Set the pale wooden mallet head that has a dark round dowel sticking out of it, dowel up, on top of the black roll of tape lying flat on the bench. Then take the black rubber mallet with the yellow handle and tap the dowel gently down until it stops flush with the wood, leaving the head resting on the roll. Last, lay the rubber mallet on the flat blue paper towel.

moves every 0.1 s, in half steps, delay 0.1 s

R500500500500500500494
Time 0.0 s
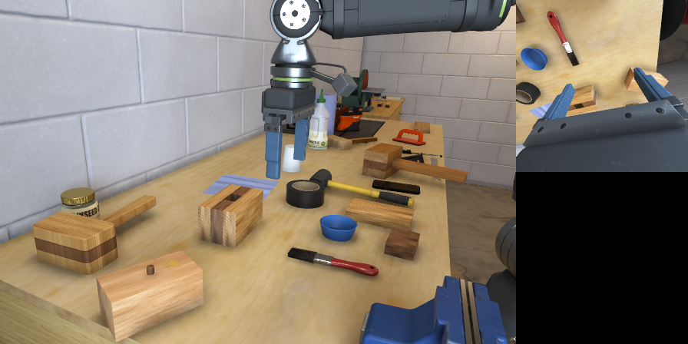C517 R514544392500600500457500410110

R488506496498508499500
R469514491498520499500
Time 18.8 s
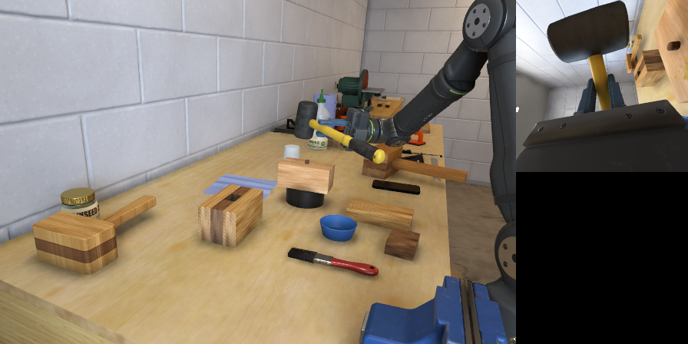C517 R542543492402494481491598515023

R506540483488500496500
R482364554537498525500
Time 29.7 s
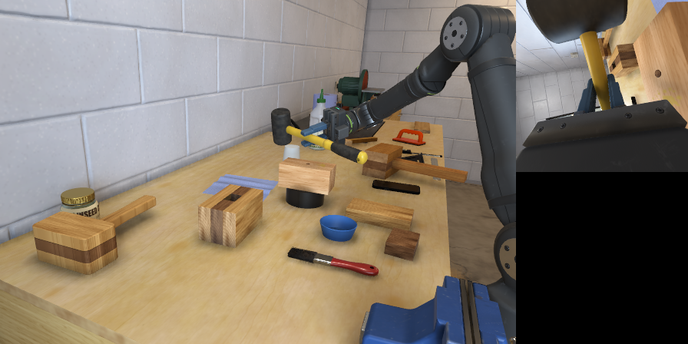C517 R532554493414527456514594531022

R471512532523476485500
R470512534525474486500
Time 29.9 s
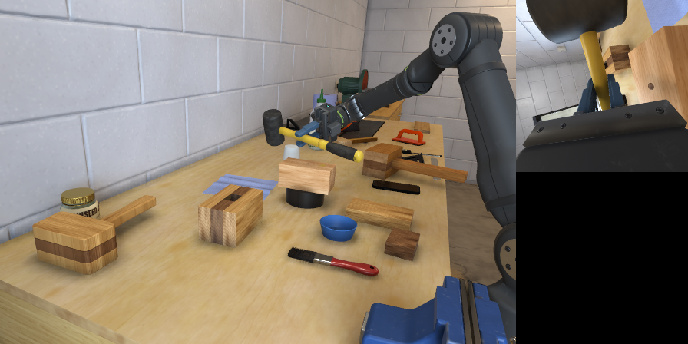C517 R529556497421537451518590539022

R471512532525476486500
R471512532526476488500
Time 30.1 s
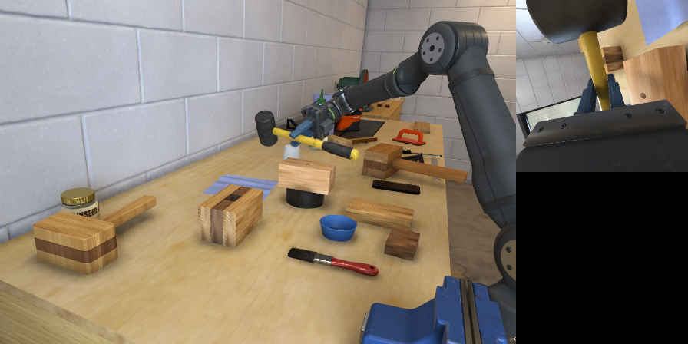C517 R526558500429547447520585549022

R470512534528474489500
R471514535527474491500
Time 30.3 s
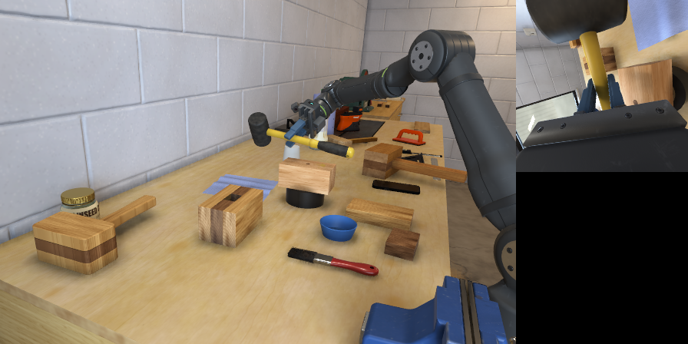C517 R522559504437556446519579559022

R471514535527476491500
R471516537528474494500
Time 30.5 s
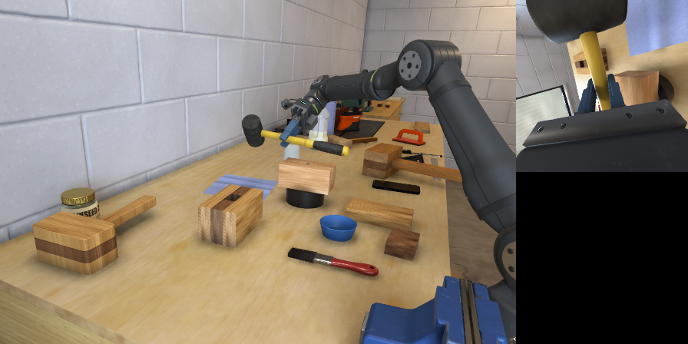C517 R519561508446564446516572568022

R470516534527474495500
R471520535529474496500
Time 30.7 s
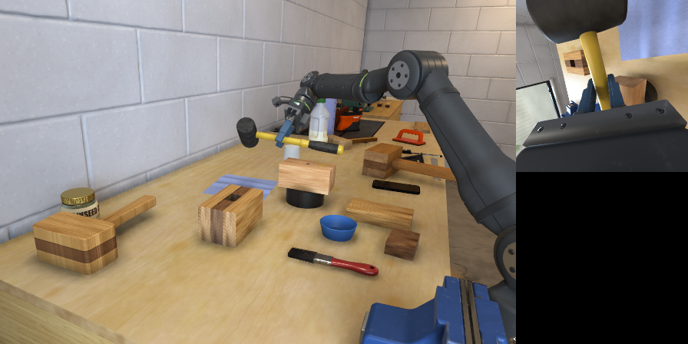C517 R516563511453571448512564576022

R471522535530474497500
R472524533528474498500
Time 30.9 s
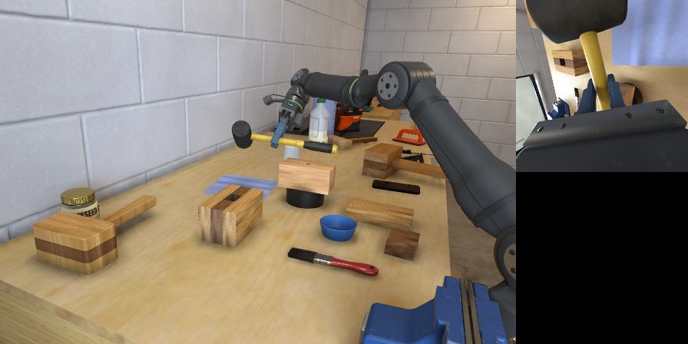C517 R513565515461578451505555583022

R471528535529474501500
R475532532528474503500
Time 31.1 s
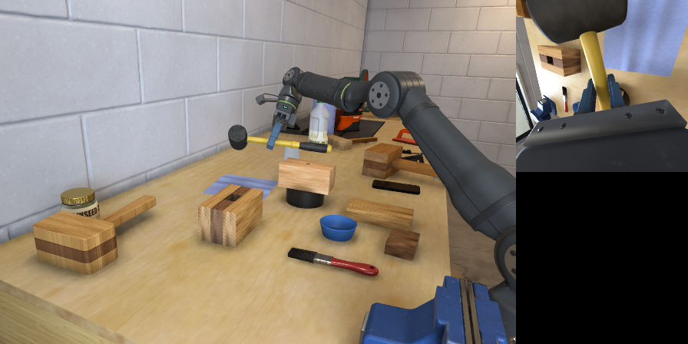C517 R510568519467583456498546589022

R479534530528474503500
R480538528529474505500
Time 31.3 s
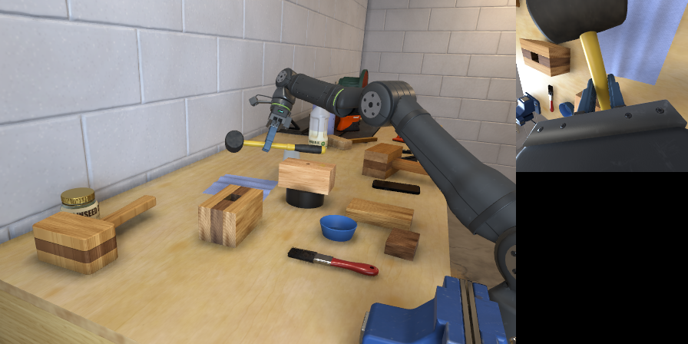C517 R508572522471588462489537592022

R480540526528474507500
R482540522528474507500
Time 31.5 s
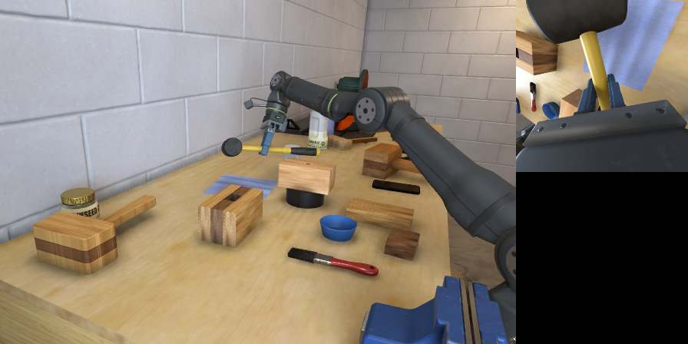C517 R505576525474591468479527594022

R485546522527474509500
R482550522526474511500
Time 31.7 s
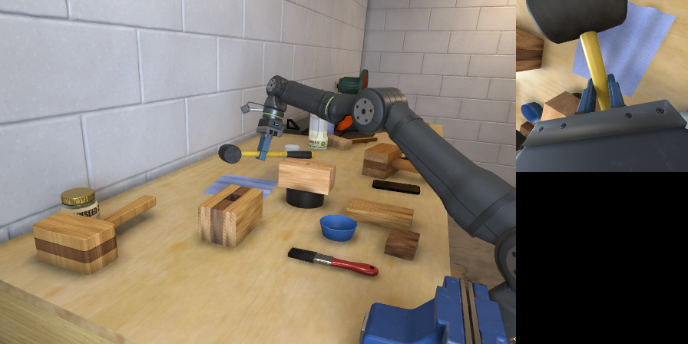C517 R504581528475594475469517594022

R481562524522476509500
R483564516514486507500
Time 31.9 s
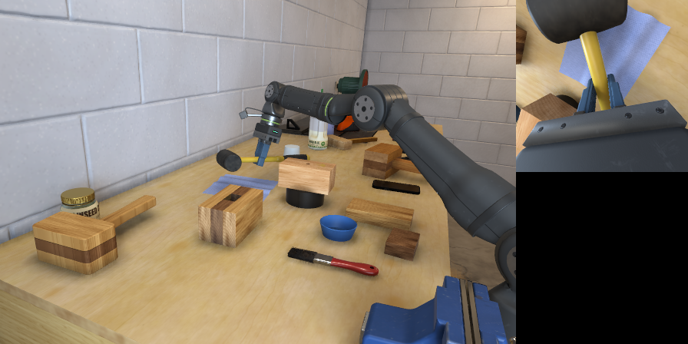C517 R502587531474595482459506591022

R490560511
R497546505
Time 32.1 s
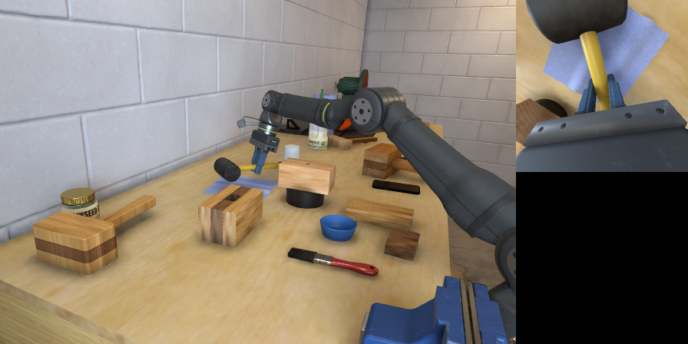C517 R500594532474596486454500589022

R500532500
R501516498
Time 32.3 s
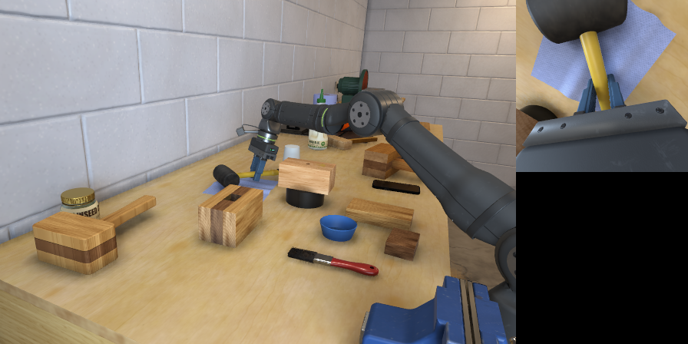C517 R499600533473595487454499589022

hold
hold
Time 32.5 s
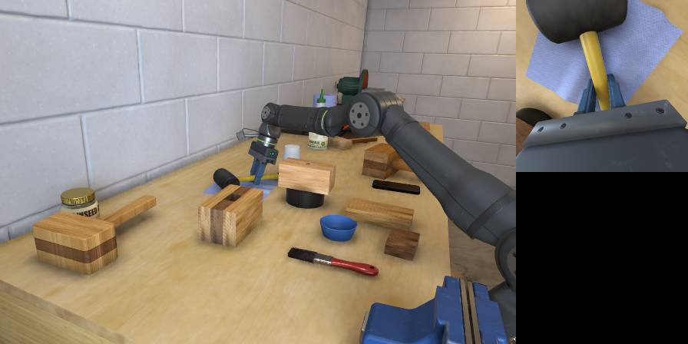C517 R499602533473595487454499589022

hold
R500500500498498499514
hold
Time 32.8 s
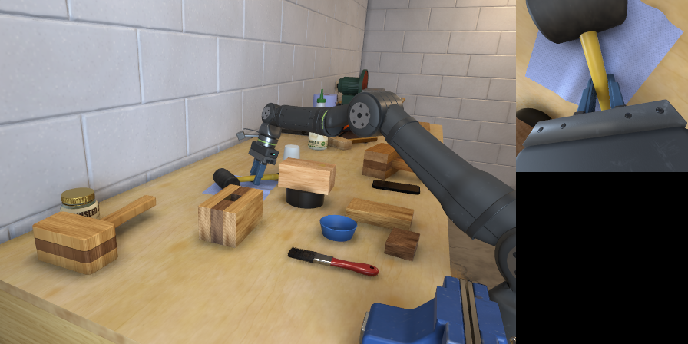C517 R499602533473595487454499589022

hold
hold
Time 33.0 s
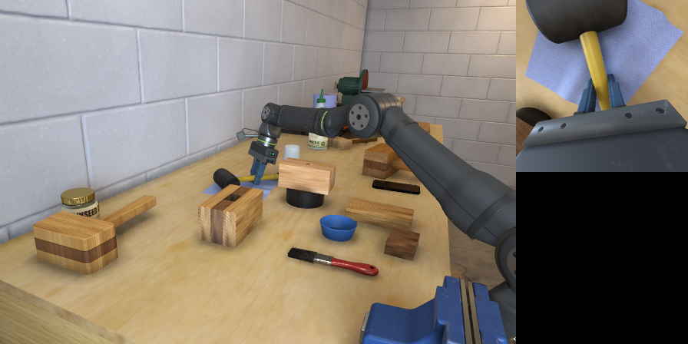C517 R499602533473595486453500588024

R502496501
R507474504
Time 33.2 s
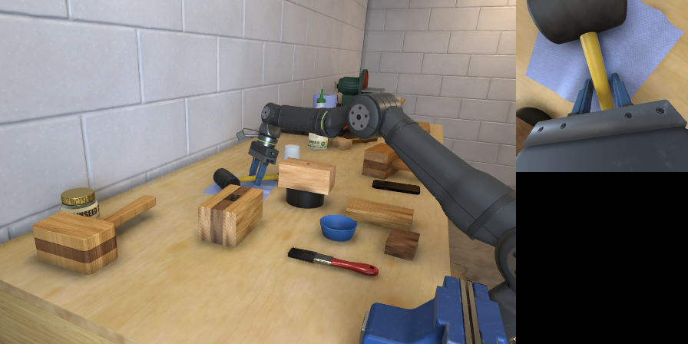C517 R499602533473595486453500588036

R514448507500500500540
R519424507500500500540
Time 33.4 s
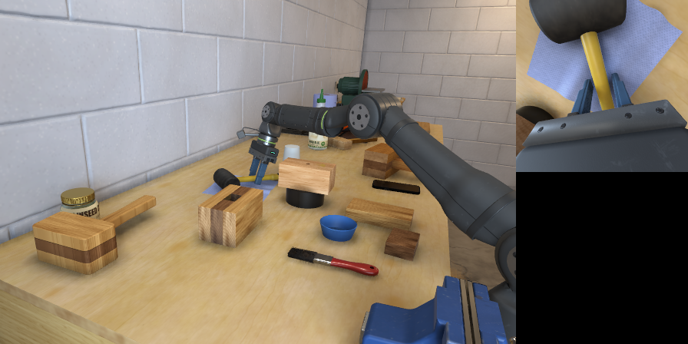C517 R500600533473595486453500588036

R521412504500500500540
R517410497500500500533
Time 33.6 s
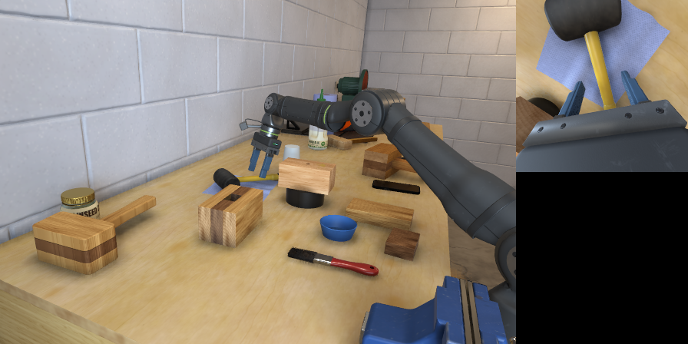C517 R502592534473595486453500588077

R513420491
R510430489
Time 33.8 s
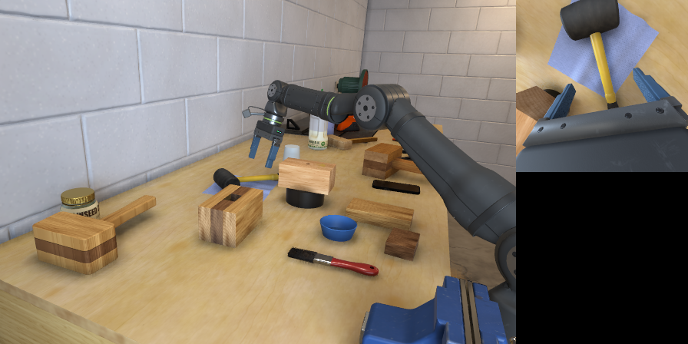C517 R504582534473595486453499588110

R509442491
R504470496
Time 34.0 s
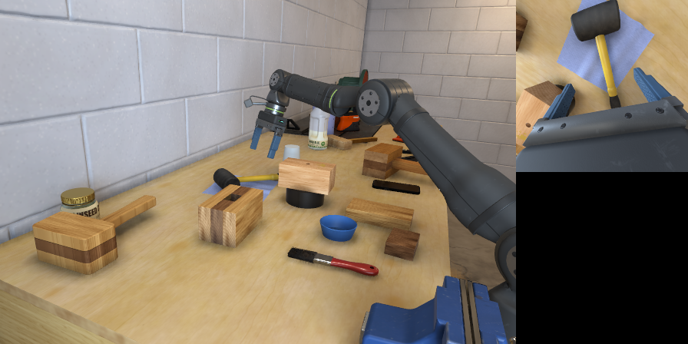C517 R505574533473595486453499588110

hold
hold
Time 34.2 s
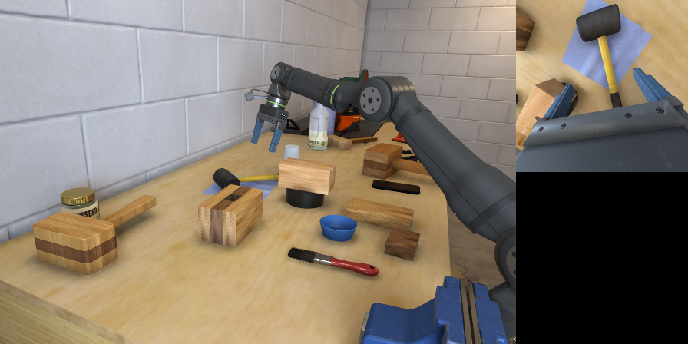C517 R506570532473595486453500588110

hold
hold
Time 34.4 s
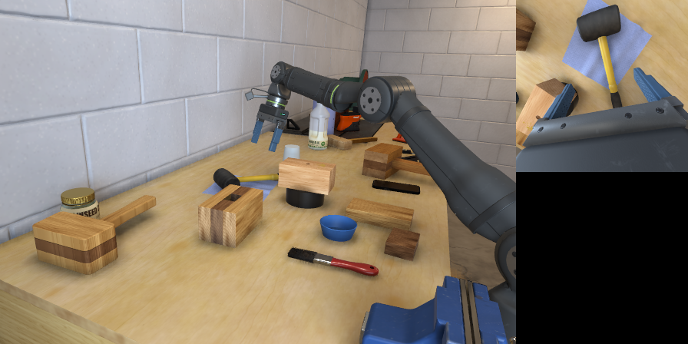C517 R506570532473595486453500588110

hold
hold
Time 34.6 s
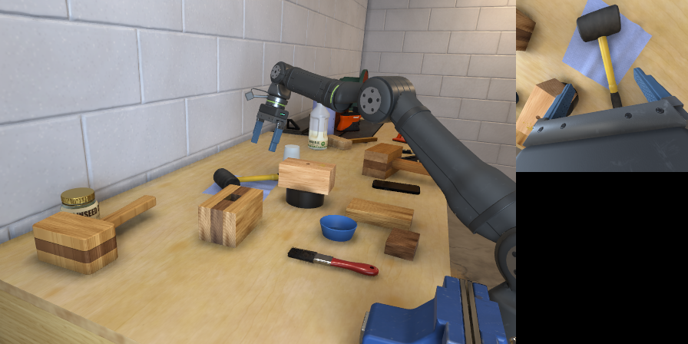C517 R506570532473595486453500588110

hold
hold
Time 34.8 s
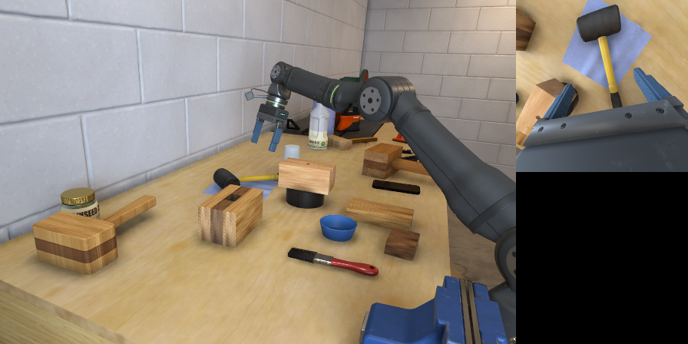C517 R506570532473595486453500588110

hold
hold
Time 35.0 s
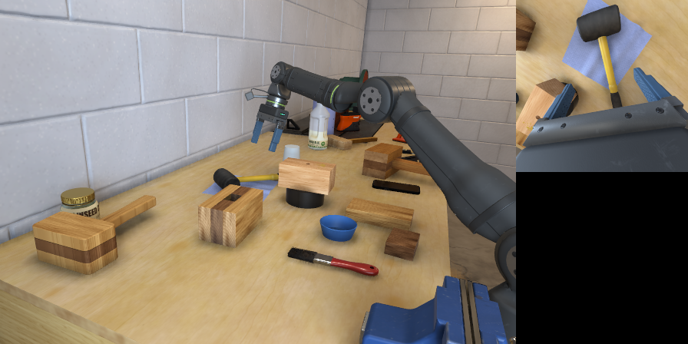C517 R506570532473595486453500588110

hold
hold
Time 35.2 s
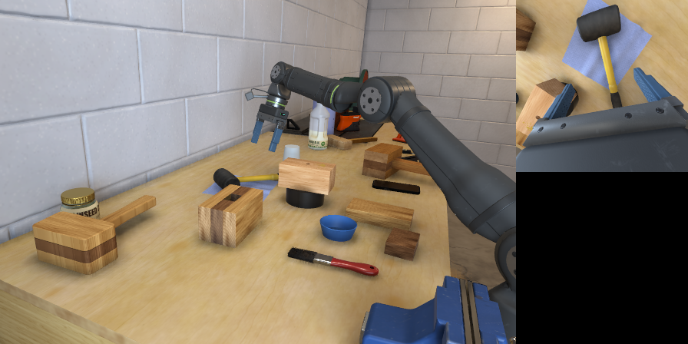C517 R506570532473595486453500588110

hold
hold
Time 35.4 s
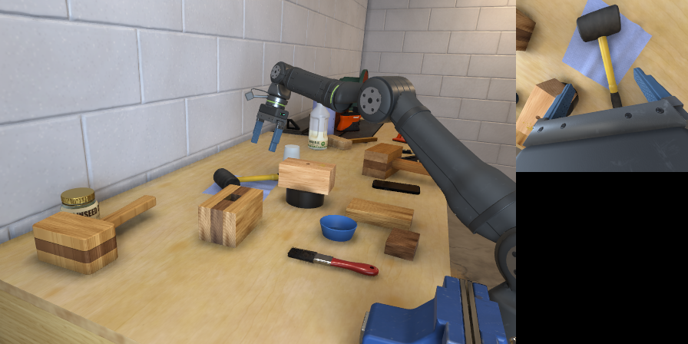C517 R506571532473595486453500588110

hold
hold
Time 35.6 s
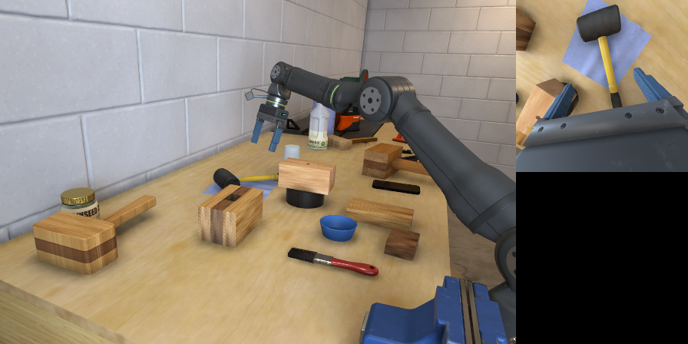C517 R506571532473595486453500588110

done
